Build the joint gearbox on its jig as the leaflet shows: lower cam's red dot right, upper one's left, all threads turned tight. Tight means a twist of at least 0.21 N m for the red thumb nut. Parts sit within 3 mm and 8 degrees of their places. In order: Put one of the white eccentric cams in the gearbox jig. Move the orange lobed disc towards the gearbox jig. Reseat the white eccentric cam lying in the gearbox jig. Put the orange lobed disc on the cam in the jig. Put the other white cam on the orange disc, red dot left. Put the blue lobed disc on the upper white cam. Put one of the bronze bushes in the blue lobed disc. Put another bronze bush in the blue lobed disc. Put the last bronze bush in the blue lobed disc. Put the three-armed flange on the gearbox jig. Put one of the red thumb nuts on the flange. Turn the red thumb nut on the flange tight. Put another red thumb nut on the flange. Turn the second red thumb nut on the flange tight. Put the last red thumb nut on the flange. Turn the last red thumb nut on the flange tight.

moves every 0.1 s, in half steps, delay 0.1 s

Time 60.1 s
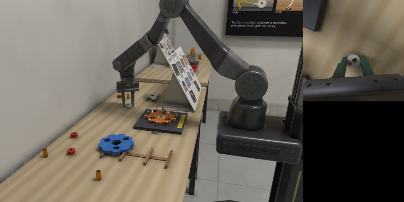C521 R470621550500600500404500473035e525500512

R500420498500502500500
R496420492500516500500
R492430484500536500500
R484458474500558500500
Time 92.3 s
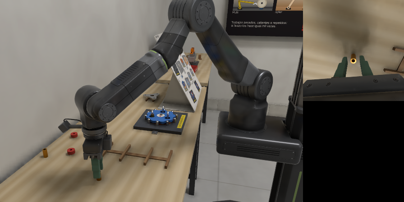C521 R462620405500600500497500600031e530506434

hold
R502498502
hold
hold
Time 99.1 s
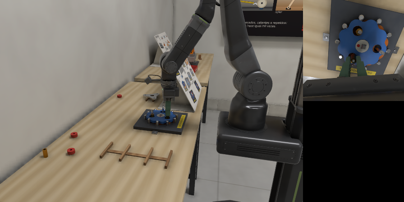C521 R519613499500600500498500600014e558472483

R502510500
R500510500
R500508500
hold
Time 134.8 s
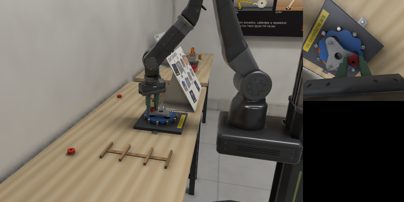C521 R502610503500600500412500453026e551475486

R502500502500546502500
R502500502500592502500
R502500502500608500500
R502500502500610500500
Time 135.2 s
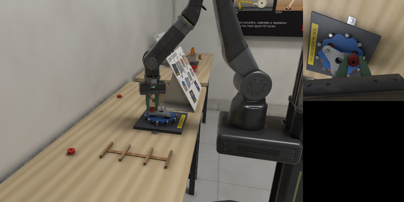C521 R502610503500600500400500495026e551475486

R502500502500610502500
R502500502500608500500
R502500502500608500500
R502500502500610502500
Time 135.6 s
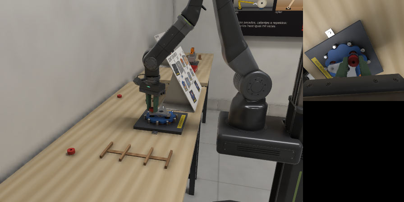C521 R502610503500600500428500570026e551475486

R502500502500610500500
R502500502500610500500
R502500502500610502500
R502500502500610500500
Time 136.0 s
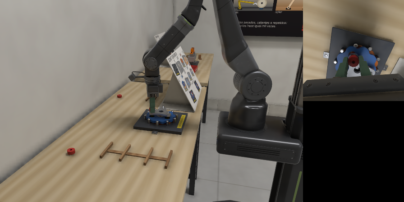C521 R502610503500600500503500600026e551475486

R502500502500610500500
R502500502500610500500
R502500502500610500500
R502500502500610502500
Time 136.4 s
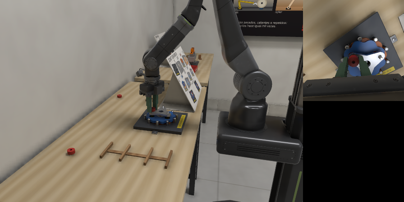C521 R502610503500600500576500565026e551475486

R502500502500608500500
R502500502500608500500
R502500502500610502500
R502500502500610502500
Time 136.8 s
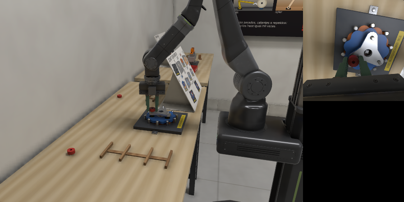C521 R502610503500600500599500488026e551475486

R502500502500610502500
R502500502500610502500
R502500502500610502500
R502500502500602500511
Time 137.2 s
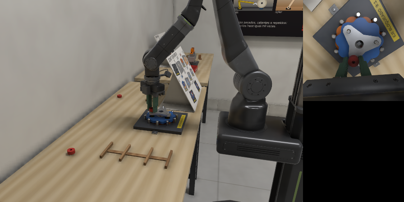C521 R502610503500600500558500419026e551475486

R502500502500562500500
R502500502502522502500
hold
hold
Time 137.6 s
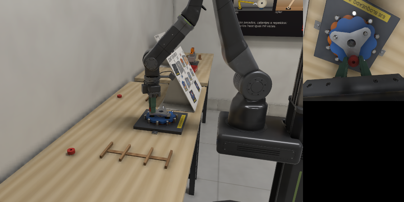C521 R502611503500600500523500403034e551475486

R502500500500500500500
R502500500500492500500
R500498500500450500500
R500498500500406500500
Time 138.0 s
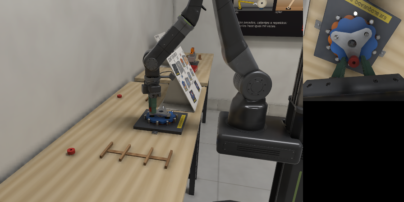C521 R502611504500600500530500405037e551476486

R502498500500388500500
R502500500500384500500
R502500500500384500500
R502500500500384500500
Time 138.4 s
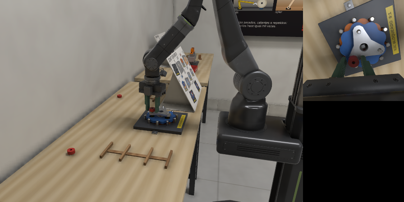C521 R502611504500600500591500460037e551476486

R502498500500384500500
R502498500500384500500
R502498500500384500500
R502500500500384500500
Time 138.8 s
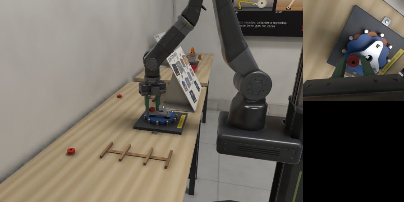C521 R502611503500600500589500545037e551476486

R502500500502384500500
R500498500502384500500
R500498500500384500500
R502500500500384500500
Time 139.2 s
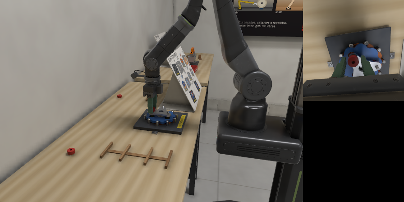C521 R502611503500600500521500598037e551476486

R502500500500384500500
R502498500502384500500
R502498500502384500500
R502498500500384500500
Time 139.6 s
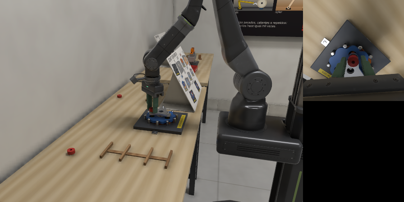C521 R502611503500600500438500578037e551476486

R502500500500384500500
R502500500502384500500
R502498500502384500500
R502498500500384500500
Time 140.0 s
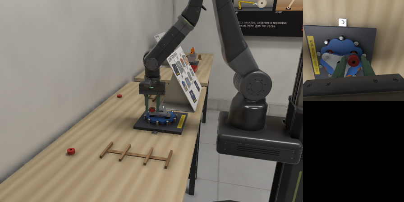C521 R502611503500600500400500502037e551476486

R502500500500384500500
R502500500500384500500
R502498500500384500500
R500498500502392500482
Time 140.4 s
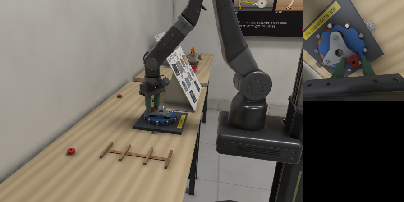C521 R502611503500600500435500424037e551476486

R500498500502432500500
R502500500500476500500
hold
hold
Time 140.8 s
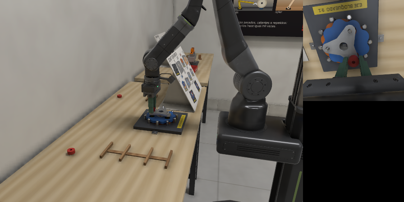C521 R502611503500600500472500404027e551476486

hold
hold
R502500502500500500490
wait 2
R502500502500548500500
R502500500500594500500
R502500500500610500500
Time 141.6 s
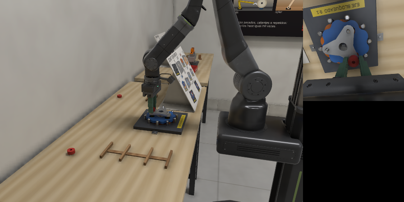C521 R502611503500600500458500409026e551476486

R502500500500612500500
R502500502500612502500
R502500502500610502500
R502500502500610502500
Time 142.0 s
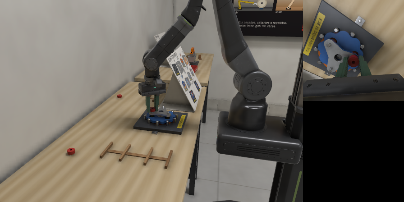C521 R502611503500600500404500471026e551476486

R502500502500612502500
R502500500500612502500
R502500500500610502500
R502500502500610502500
